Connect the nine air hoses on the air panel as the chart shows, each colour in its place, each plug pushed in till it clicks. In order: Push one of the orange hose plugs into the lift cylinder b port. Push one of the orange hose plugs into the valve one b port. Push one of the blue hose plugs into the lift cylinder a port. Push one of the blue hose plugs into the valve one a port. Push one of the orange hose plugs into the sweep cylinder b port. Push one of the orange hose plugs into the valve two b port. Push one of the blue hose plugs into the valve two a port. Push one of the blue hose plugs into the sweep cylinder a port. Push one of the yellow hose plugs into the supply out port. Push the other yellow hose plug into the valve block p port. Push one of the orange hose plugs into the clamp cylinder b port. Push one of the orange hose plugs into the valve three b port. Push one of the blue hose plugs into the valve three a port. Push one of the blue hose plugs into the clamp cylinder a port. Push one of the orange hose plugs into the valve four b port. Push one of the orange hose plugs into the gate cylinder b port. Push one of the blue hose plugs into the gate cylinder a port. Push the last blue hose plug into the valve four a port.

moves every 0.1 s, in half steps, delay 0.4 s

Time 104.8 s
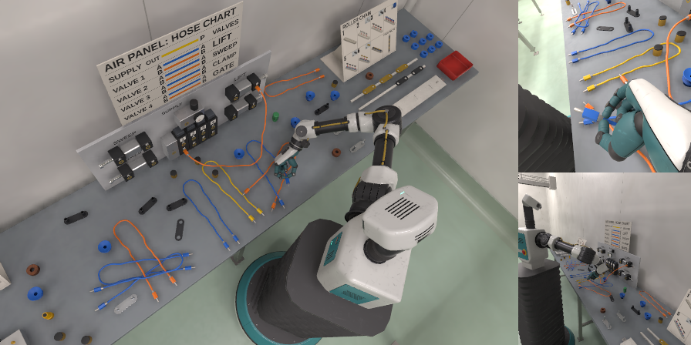C564 R566830402525565429404527491000t517537607i519554607m507545562r490544556l478542551e641749421

R478458534499530461500t501508496i501494497
R483466527501526469500t501509495i501492496
R489478517500516481500t502511494i502491495
R495490504501508491500t501507496i501494497
hold
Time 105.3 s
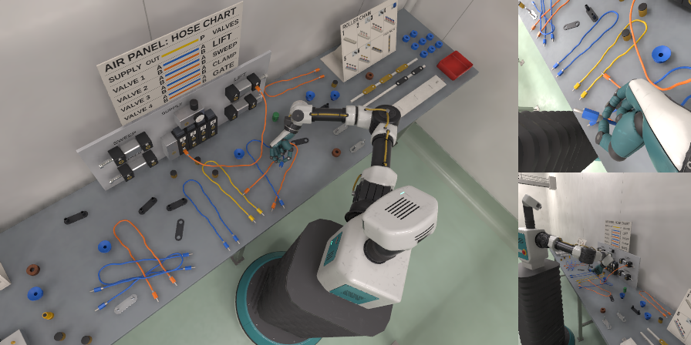C564 R560816411525551417421560513000t517537607i519554607m507545562r490544556l478542551e639753421

hold
hold
hold
hold
R501496498
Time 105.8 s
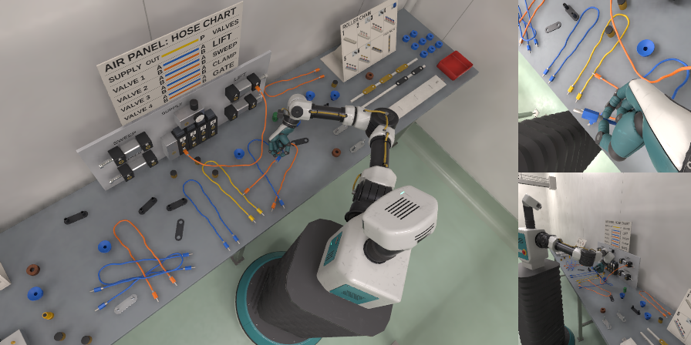C564 R558814414523549416428566519000t517537607i519554607m507545562r490544556l478542551e639755421

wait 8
R487492506495510504500
R473484516490522508500
R460478532486534510500
R455474540483542511500
R450472548481548511500
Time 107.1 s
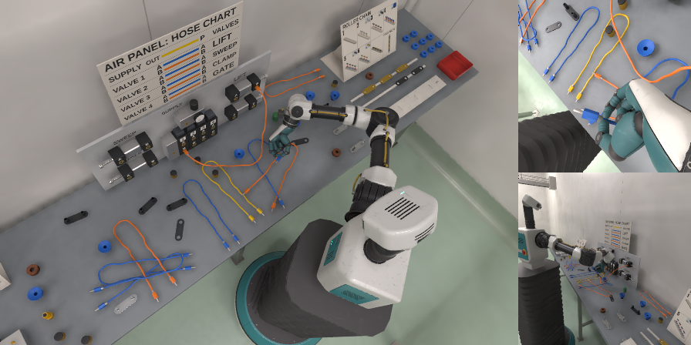C564 R558813414523549416428566519000t517537607i519554607m507545562r490544556l478542551e639754421

R448472554480552509500
R451480557479554499500
R458490554477554487500
R464504541480550475500
R469516530482546465500
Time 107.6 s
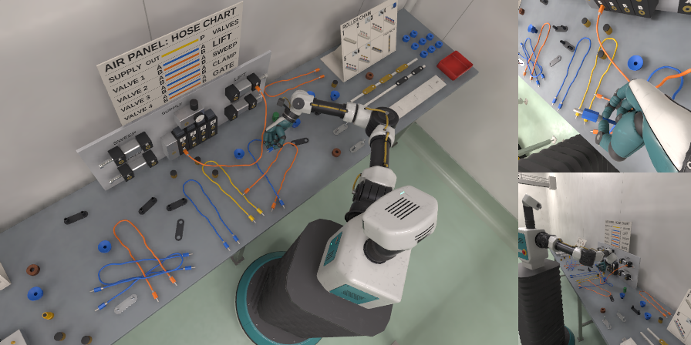C564 R546807424487536408431564535000t517537607i519554607m507545562r490544556l478542551e638755421

R472522520488542459500t501508496
R475524517494542458500t501509495i501492496
R476522518500542457500t502511494i502491495
R475518520503544459500t501509495i501492496
R475510527507548464500t502511494i502491495
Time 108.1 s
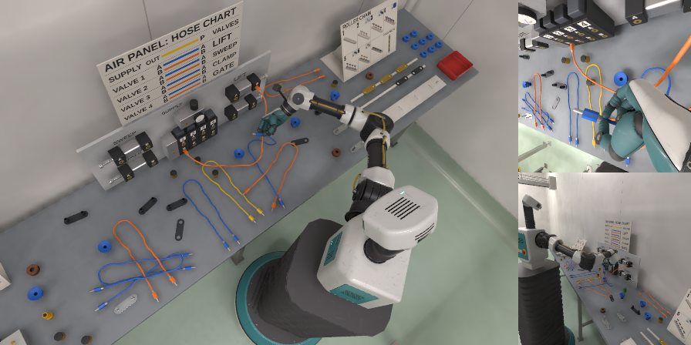C564 R537808434459528413459579545000t517537607i519554607m507545562r490544556l478542551e635765419

R476502530511552469500t502512493i502490494
R477492532515554474500t502514492i502489493
R477484535514554478500t502515491i502488492
R479476539515556484500
R482472538515556488500
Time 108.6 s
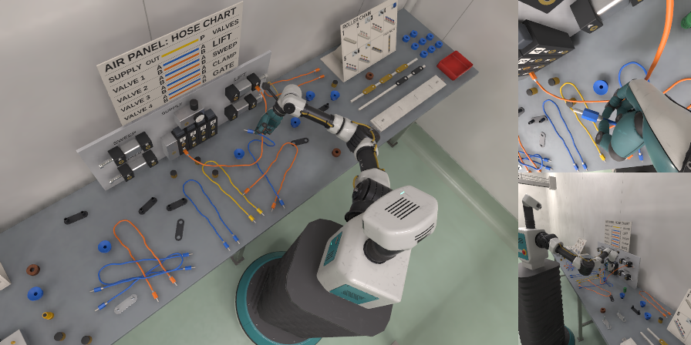C564 R530814440442545432505585553000t517537607i519553607m507545562r490544556l478542551e626778415

R484470535515552491500
R484468532513546494500
R480472530510538495500
R479478529507530497500
R485488519504518498500
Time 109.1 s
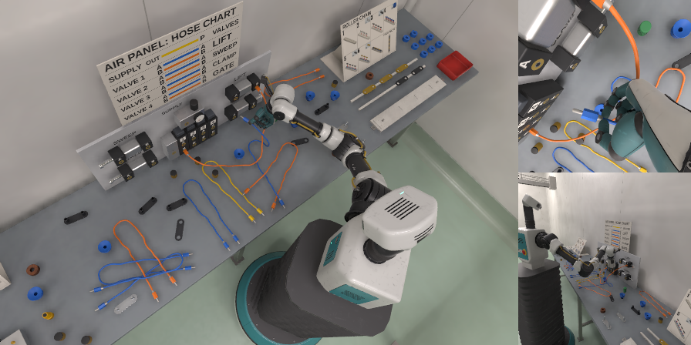C564 R525810451427561469541575551000t518537607i520554607m507545562r490544556l478542551e614787411

hold
R501496498
hold
hold
hold
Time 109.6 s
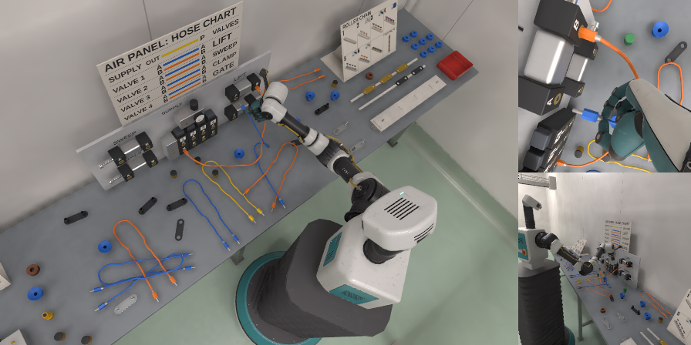C564 R521806459424565491556571544000t518537607i520554608m507545562r490544556l478542551e602791407

R495500504
R491504513
R489504517
R489504517
R491502513
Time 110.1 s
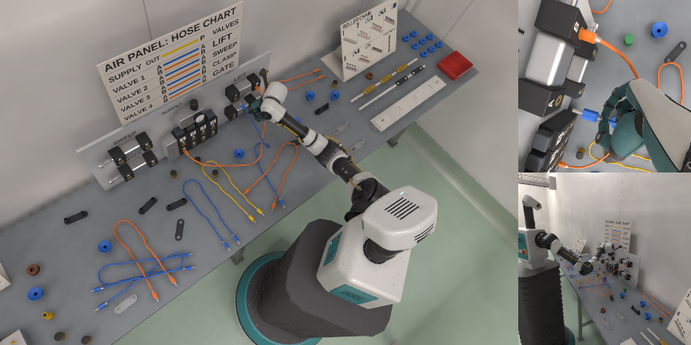C564 R521806459424565492556571544000t518537607i520554608m507545562r490544556l478542551e602791407

R492498512
R493496510
R492496509
R493498507
R494496506
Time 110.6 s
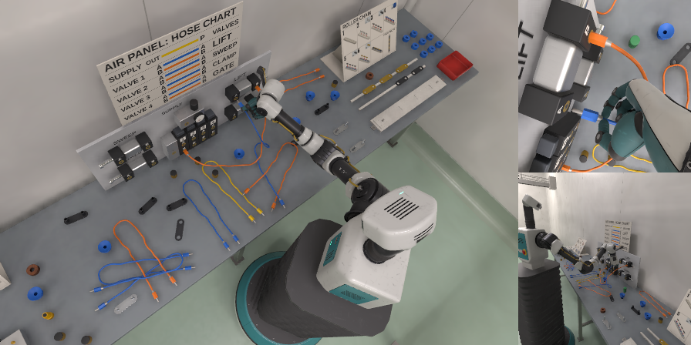C564 R518808463424565491556571544000t518537607i520554608m507545562r490544556l478542551e597790406

hold
hold
hold
hold
R499492497
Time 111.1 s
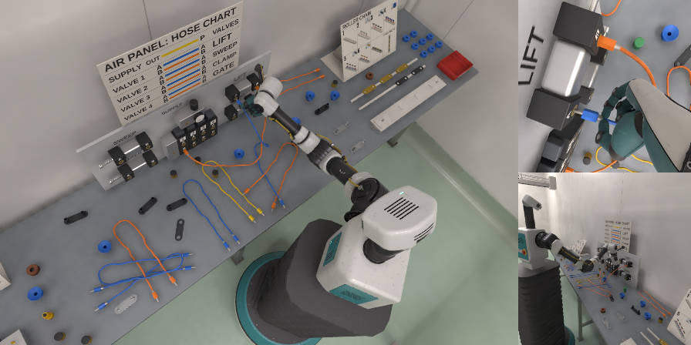C564 R517808466424565491556571544000t517537607i520554607m507545562r490544556l478542551e594789406

R499488497
R498486496
R497486498
R496488499
R495490504
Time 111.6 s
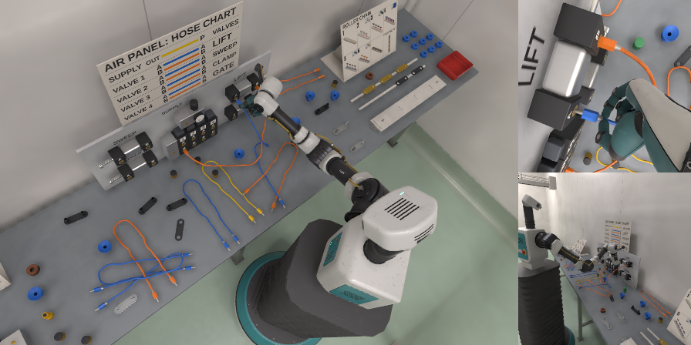C564 R517807466424565492556571544000t518537607i520554607m507545562r490544556l478542551e594789406

R493494507
R492496509
R490496508i502487492
R491494511
R491494511
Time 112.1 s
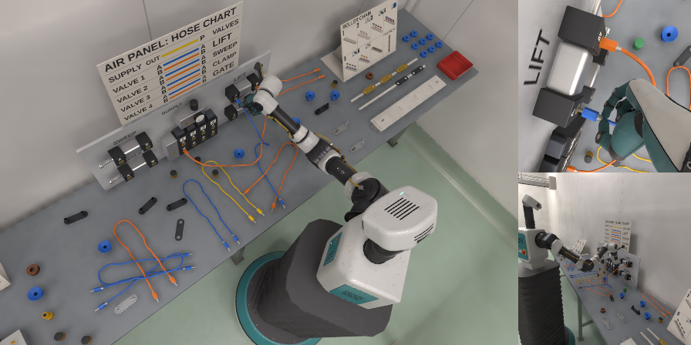C564 R516806466424565492556571544000t517537607i520554607m507545562r490544556l478542551e592788406

R491496511
hold
hold
R498494499
R501494496
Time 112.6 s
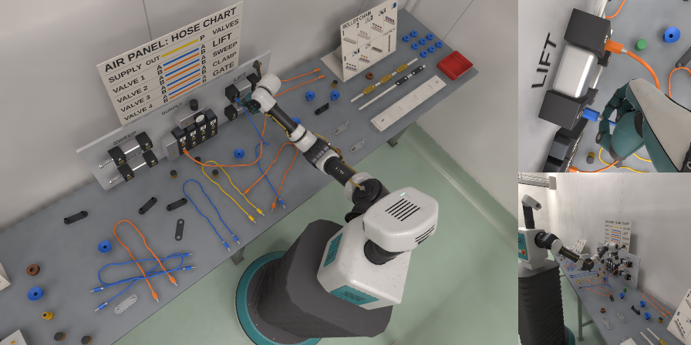C564 R515806468424565492556571544000t517537607i519554607m507545562r490544556l478542551e589787406

R502496494
R503496492
R504494491
R503494492t502513493i502489494
Rt502511494i502490495
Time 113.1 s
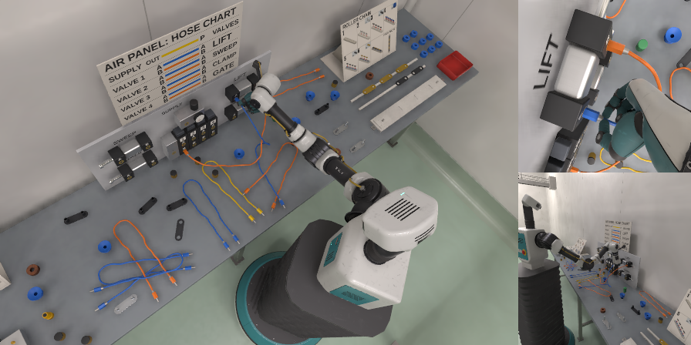C564 R514806468424565492556571544000t517537607i519554607m507545562r490544556l478542551e590788406

Rt502513493i502489494
Rt502514491i502487492
Rt502512492i502489493m500500501r500499501l501499501
Rt501504496i500498497m500499505r500498503
Rt501495500i499508499m500498508r500499505l501497505
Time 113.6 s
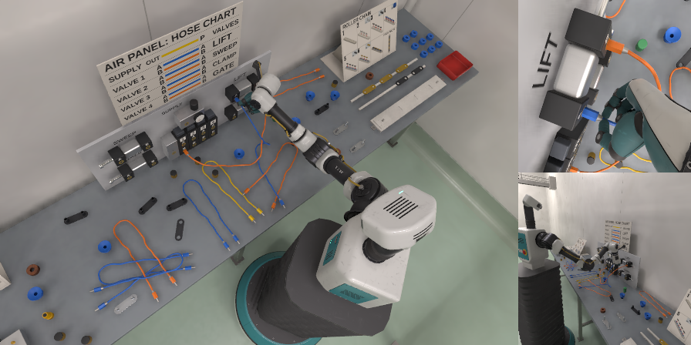C564 R515806468424565492556571544000t517538607i520554608m507545562r490544556l478542551e590788406

Rt500491500i498511500m500500506r500498506l501498508
Rt500490501i498512501m500500504r500499504
Rt500494500i499506501m499500505l500500504
Rr500500502
Rt500501499
R508492498i500499500r500500502
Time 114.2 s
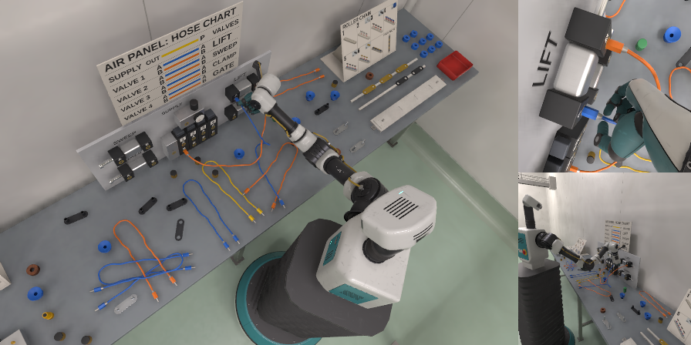C564 R515806467424565492556571544008t518530607i518564608m507544570r490541562l479539558e590788406

R523480498r500500502
R542470491502498501500
R552466479502494501500r500499501
R551470469503482499500
R536474466506464499500
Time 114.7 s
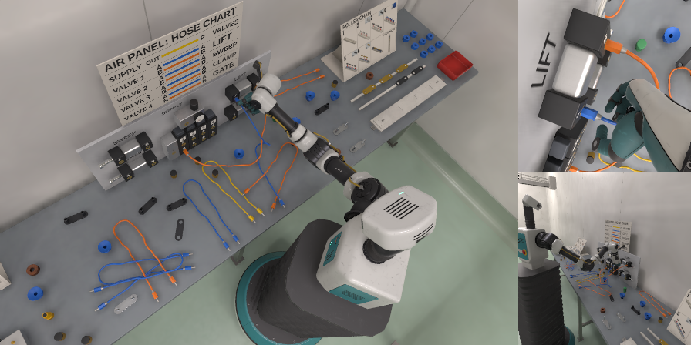C564 R516805467424565492556571544010t518529606i517566608m506543574r490541565l479539559e592788407

R522478462508448498500
R512478455508442498500
R508478451507440500500
R505480444507440500500
R508484441509440501500
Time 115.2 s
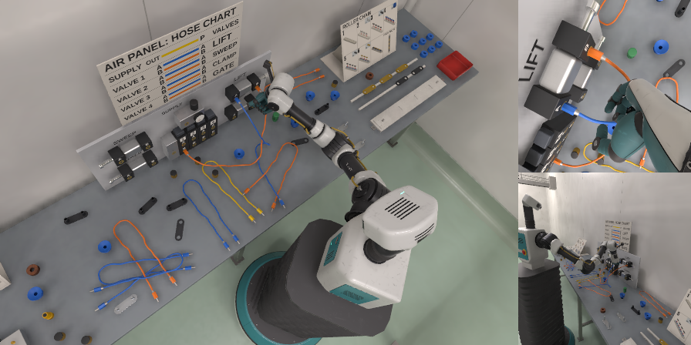C564 R526798460428566476543568559010t518529606i517565608m506543574r490540566l479539559e610783413

R507490438508438503500
R508496436508438503500
R508504436506440502500
R510514437507440504500
R510526437507440504500
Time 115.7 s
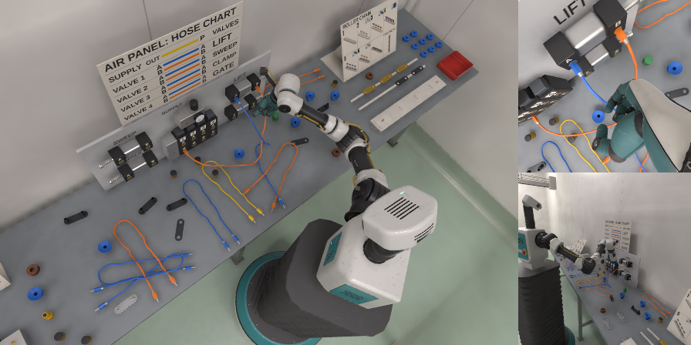C564 R529796446447568449508563577010t518529606i517565608m506543574r490540566l479539559e622775417

R512536438507440507500
R513544439506442509500
R515552443507440512500
R517558444506440513500
R520562444506442516500
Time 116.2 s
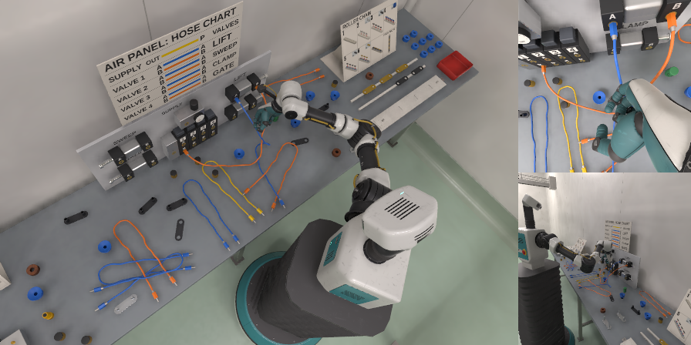C564 R533802430474570434467558574010t518529606i517565608m506543574r490540566l479539559e629771418

R524564441508444517500
R528564442509444520500
R533564442509444520500
R534566444507444522500
R537566443509444523500
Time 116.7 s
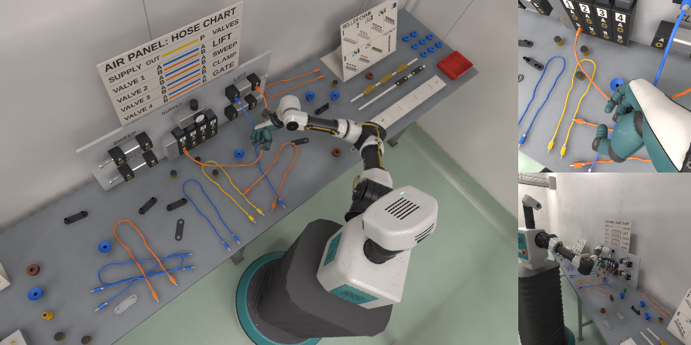C564 R538815418496572431432549555010t518529606i517565608m506543574r490540566l479539559e635771416

R540564442508444524500
R543562442510446525500
R543562445510446525500
R544560447512448529500
R541554452510452528500
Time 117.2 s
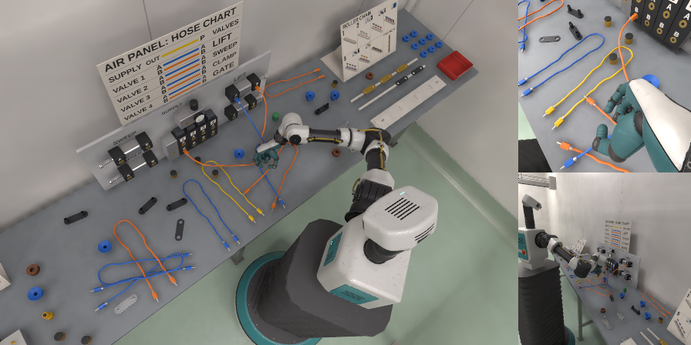C564 R547831406514577438407532519010t518529606i517565608m506543574r490540566l479539559e641775412

R534548462510458528500
R522538474510464525500
R513530484509472523500
R507520490507482514500
R503510495505492508500
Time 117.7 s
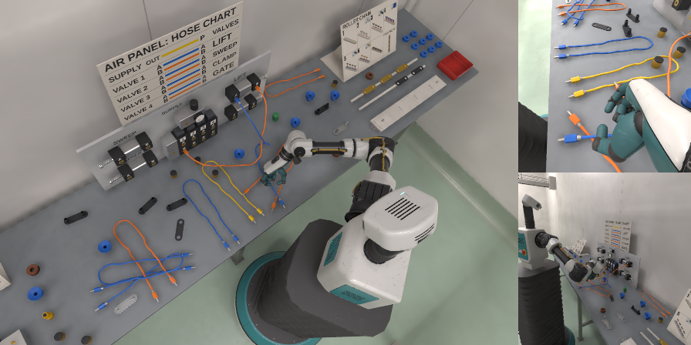C564 R558846395518586452402510481010t518529606i517565608m506543574r490540566l479539559e647780407

hold
hold
hold
hold
hold
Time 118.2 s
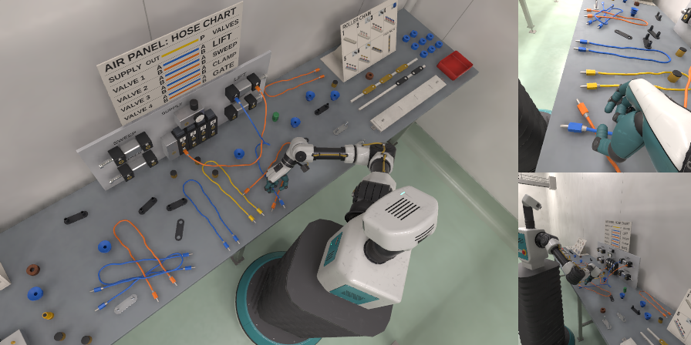C564 R560851393514590458405500468010t518529606i517565608m506543574r490540566l479539559e649783404

R496498499
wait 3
R498502499502490501500t500501500i500498499
R498508499503480502500t500504499i501495498m500501498r500501499l500500499
R497516498503472502500t500502500i500498499m500501500r500501500l500499500
R496518499504468501500t500505498i501495498m500500498r500501498l500500498
R497520498504464501500t500499501i500501501m500500502r500500501l500500501
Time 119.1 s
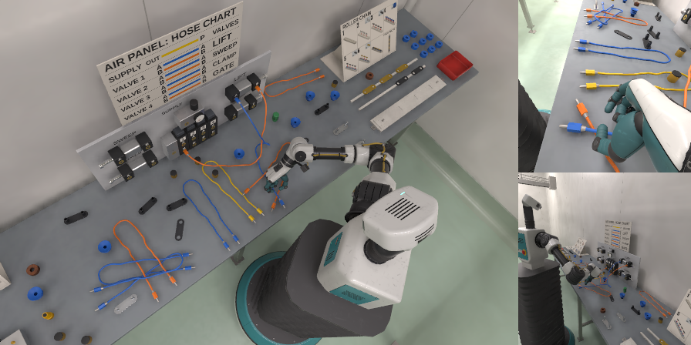C564 R559851393514590459406500467010t518529606i517565608m506543574r490540566l479539559e648784403

R498518499505464503500
R499518497503466502500
R498516499503470502500
R499520497503480499500t500499500
R499524497
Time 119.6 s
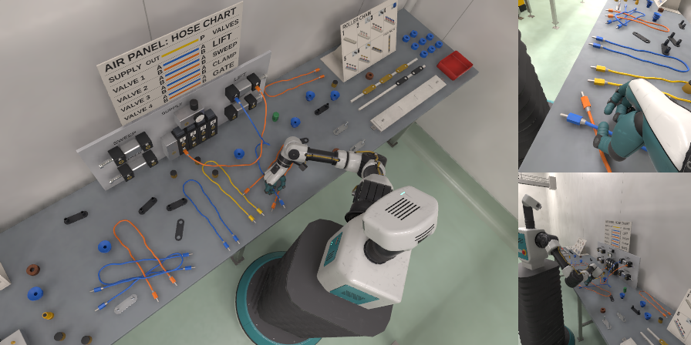C564 R559855393522591466416500446005t518533606i518562607m506543573r490541565l478539559e639797397

R501526496
R501522496
hold
R499504497
Rt499500501
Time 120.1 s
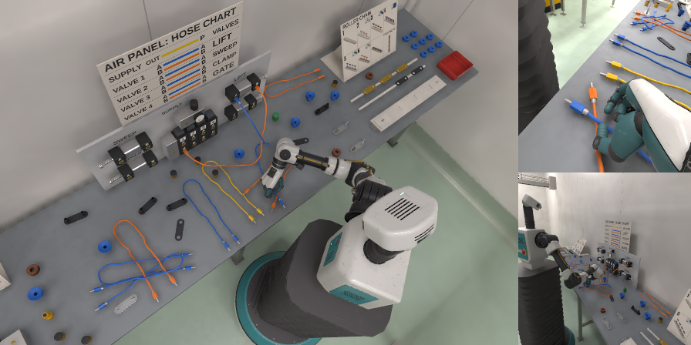C564 R560862393526592471427500432008t518530606i518564608m506543574r490541566l478539560e633804391

hold
hold
Rt499499501i500495500
hold
Ri500495500
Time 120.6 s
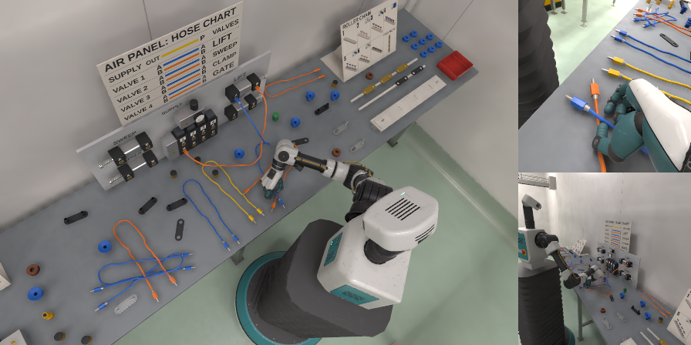C564 R560863393527592472427500432008t518531605i518564608m506543574r490541566l478539560e632804391

Ri501495500
Ri501495500
Ri501495500
Ri500495500
Ri500495499
Ri500495499
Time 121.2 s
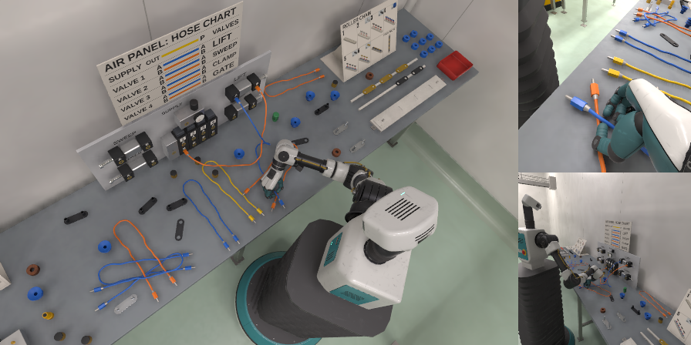C564 R560863393527592472427501432004t518530605i519556608m506543574r490541566l478539560e632804391

Ri501495498
Rt499502500i500498499m500500499
Rt499508498i501494496m500500497r500500498l501500498
Rt500513496i502490493r500500497
Rt501514495i503488491m500500497l501500497
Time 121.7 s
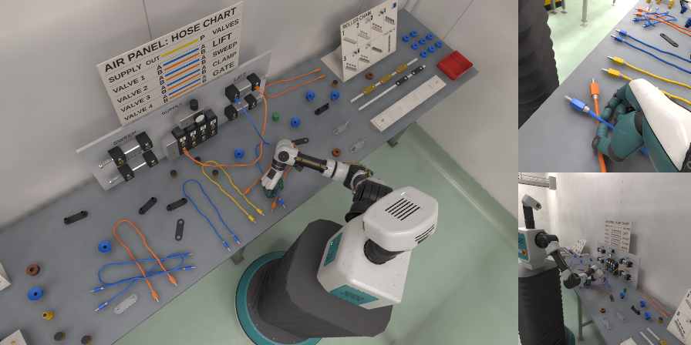C564 R560863393527592472427501432001t519530605i519550608m506543574r490541566l478539560e632804391

Ri503487491m500500497r500500497l501500497
Rt501513494m500500497r500500497
Rm500500497l500500498
Ri503486490m500500497r500500497l500500498
Rm500500497l500500498
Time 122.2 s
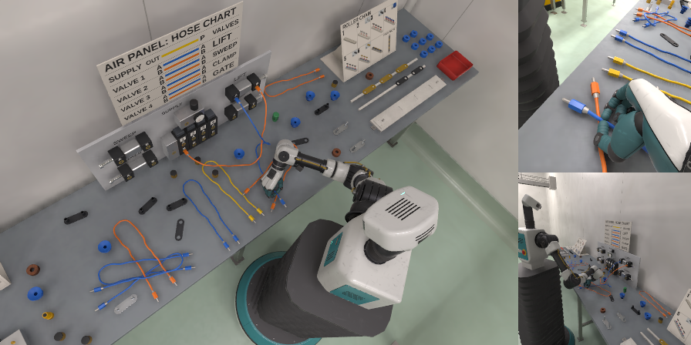C564 R560863393527592472427500432000t519535605i519550608m506544571r490540563l479539557e632804391

Rm500500497r500500497l500501498
Rm500500497l500501498
Rr499501498
R498496496m500501498l500501499
R501488496l500501499
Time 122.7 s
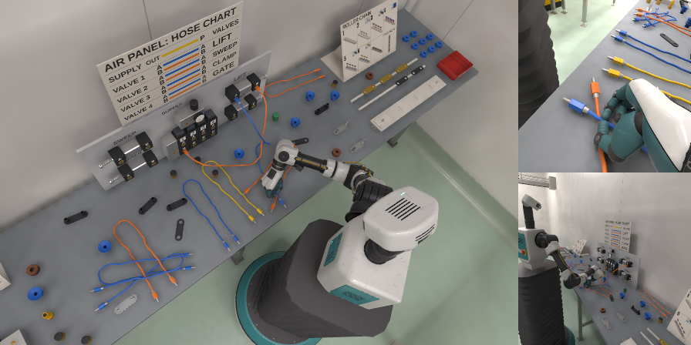C564 R560863393527592472427500432000t519535606i519550608m506544566r491540559l479540553e632804391

R506484494t501513493r500501499
R513484494l500501499
R520488491r500501499
R524492492r500501499
R522498493
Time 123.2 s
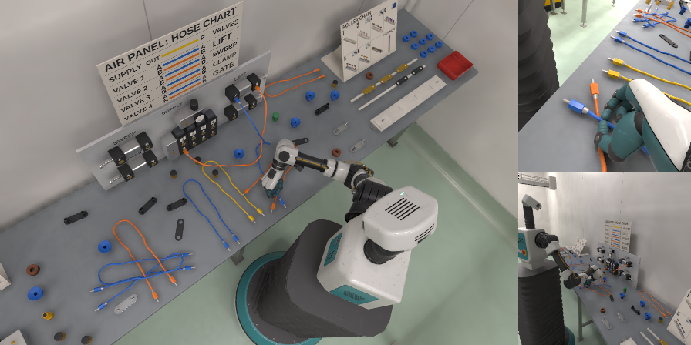C564 R560861393526592472427500432000t518535606i519550608m506545563r490541557l478541552e634803392

R516500494
Rr500501500
hold
hold
hold
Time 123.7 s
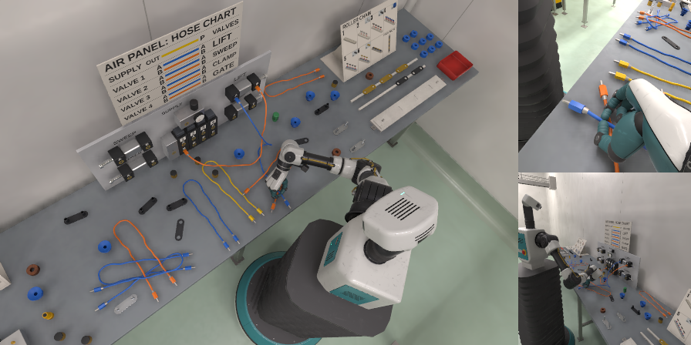C564 R565860392526592472426500432000t518535606i519550608m506545563r490542556l478542551e639799394

Rt500509495i502492493m500500502r500499502l500499501
Rt499500500i500505498m500499507r500499504l501499503
Rt499495500i498514499m500499506r500498507l501497506
Rt499493501i498515499m500499508l501498507
Rt499493501m500500505
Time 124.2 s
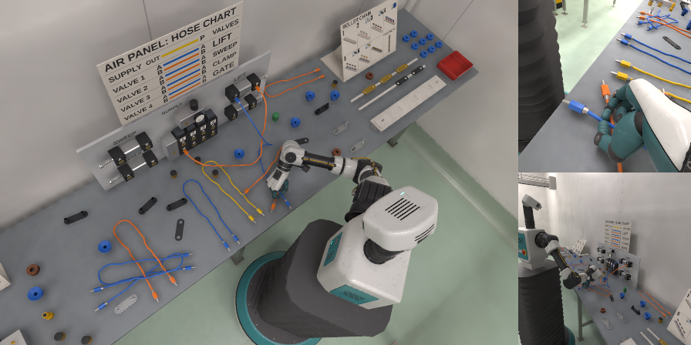C564 R565860392526592472426500432000t518535606i519551608m506545564r490542557l478541551e640799394

Rt500497501i499504501m500499503r500500502
Rm500500502r500500502l500500502
Rl500500501
Ri500499500r500500502
Rr500499501
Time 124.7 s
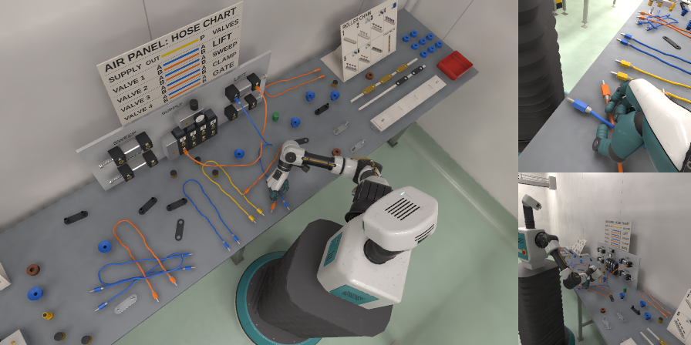C564 R565860391526592472426500432011t517528606i517566607m506543573r490541563l479539559e640799394

R498488499
R498476499
R498464499
R499464497
R499474497
hold
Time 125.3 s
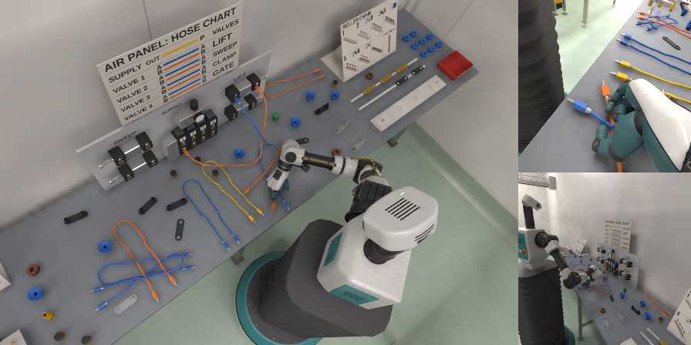C564 R565858392526592472426500432011t517528607i517565608m506543574r490540566l479539560e640798395

hold
hold
R505506492500510500500t500502499i500498499
R511512483502520501500t500505498i501495498m500500498r500500498l500500498
R518518476502526501500t500502499i500498499m500501500r499500500l501500500
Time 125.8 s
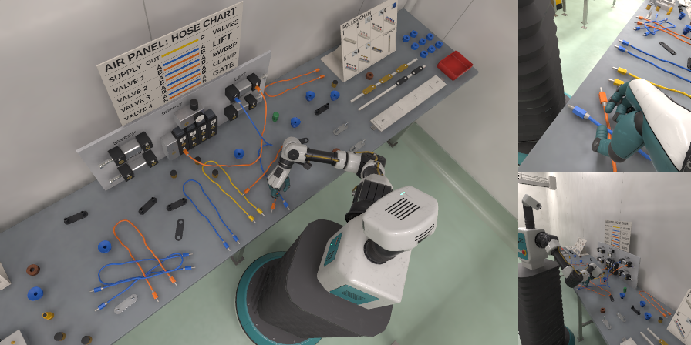C564 R565854391526592472426500432011t517528607i517565608m506543574r490540566l479539560e642794398

R516520475502526501500t501505498i501495498m500500498r500501498l500500498
R513524480500520500500t500499501i500502501m500500501r500500501l500500501
R505528489m500500501
R502526494
R498522496r500500501
R499512497
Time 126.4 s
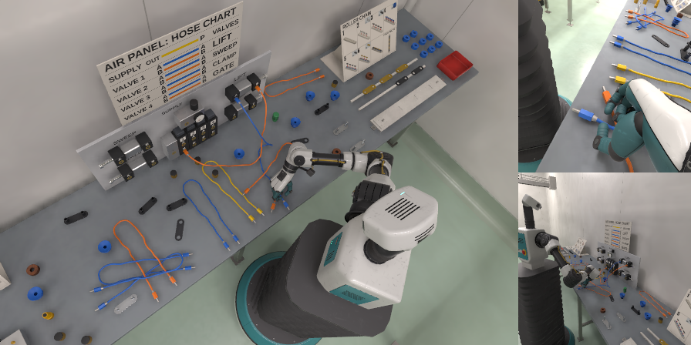C564 R569859387521593468416500446004t518533605i518561606m506543573r490540564l479539558e650789398

hold
hold
hold
hold
Rt500504500i500495500
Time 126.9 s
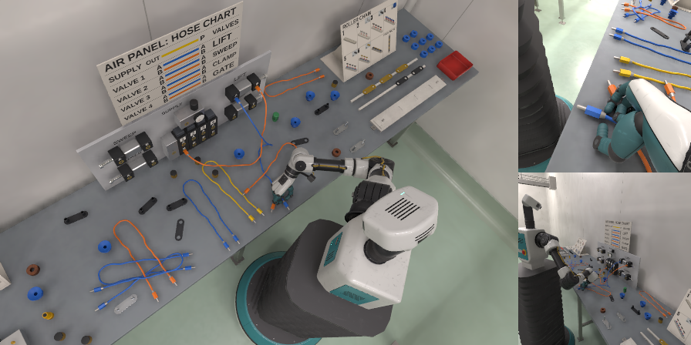C564 R569863386520592468415500447008t518531606i518564608m506543574r490540566l478539560e650793394

Rt500505500
hold
Ri501495500
Ri501495500
Rt500501500
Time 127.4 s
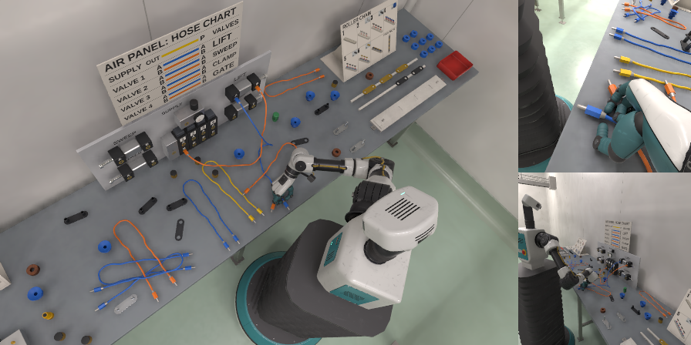C564 R569863386520592468415500447005t518532606i518562608m506543574r490540566l478539560e650793394

Rt500500501i499500500
Rt500503498i500495498m500500499r500500499l501500499
Rt501508495i502490494m500500497r500500497l501500497
Rt501512493i503486492
Rt501508496i502491495m500500497r500500497
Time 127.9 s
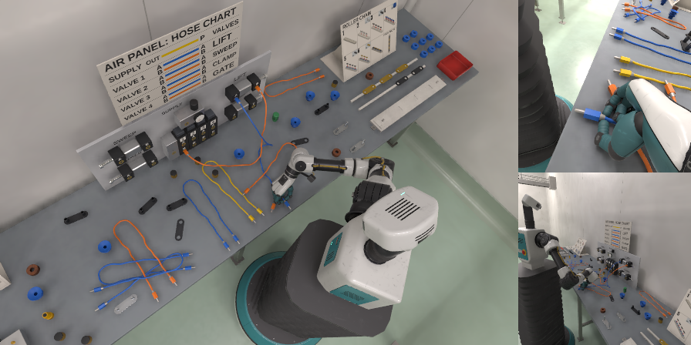C564 R569863386520592468415500447000t518536606i519556608m506543574r490540566l478539560e650793394

Rt500505498i500495498m500500497r500500497l501500497
Rm500500497
R497494498i500494497m500500497r500500497
R498486499t500506497m500500497r500500497l500500498
R498476499m500500497l500500498
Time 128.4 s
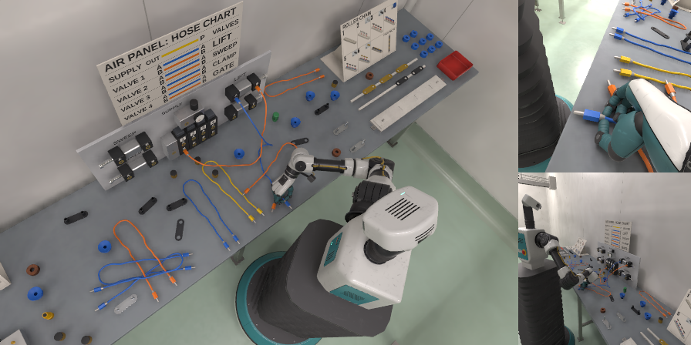C564 R569863386520592468415500447000t518537605i520554607m506544571r490540563l479539557e650793394

R498466499m500500497r500501498l500501498
R497456498m500500497r500501498
R498450499l500501499
R498456499
R498474499m500501499r499501499l500501499
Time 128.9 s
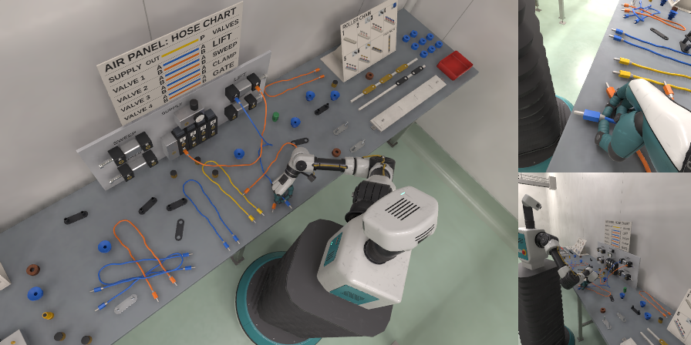C564 R569860386520592468415500447000t518536606i519554608m507544566r491540558l479539553e651790397

hold
hold
Rr500502499l500501500
R495498497499502502500
R480494487491508503500
